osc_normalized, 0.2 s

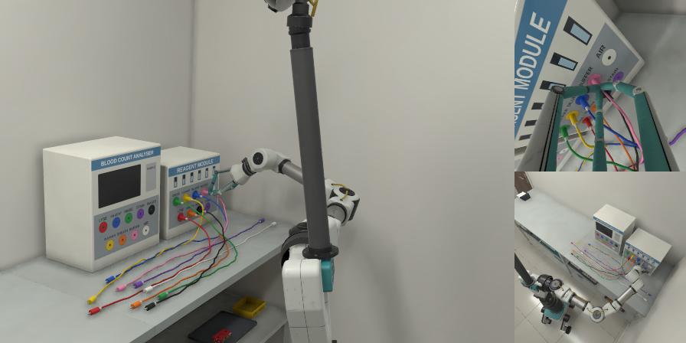R 510 -823 1052, 75 -29 -59, -57 17 -80, 0, tips 0 -5 197, 7 2 198, -7 1 198. Base. Camera -2 1280 1660, 15 -96 -23, -98 -17 6

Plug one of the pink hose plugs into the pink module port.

[0.003, -0.001, 0.000, 0.000, 0.000, 0.000, 1.00, 0.000, -0.030, 0.004, 0.038, 0.020, 0.010, -0.035, 0.021, 0.010, -0.001, 0.002, -0.001]
